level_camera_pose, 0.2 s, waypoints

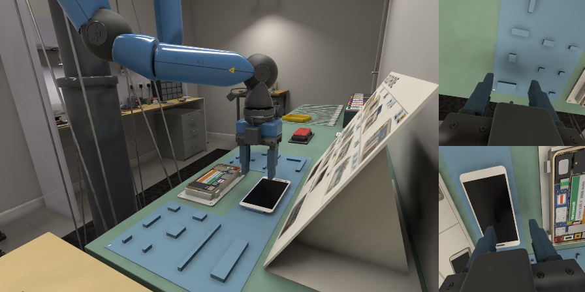R 83 233 521, -1 100 0, -86 0 50, 55. L 116 216 772, 0 100 0, -50 0 -87, 59. Base. Camera 282, -1 30 95, 100 4 0
R521558380499600500414500550055 L529554443500600500450500413059 B500500500

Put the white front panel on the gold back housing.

R528560381500600500414500550082
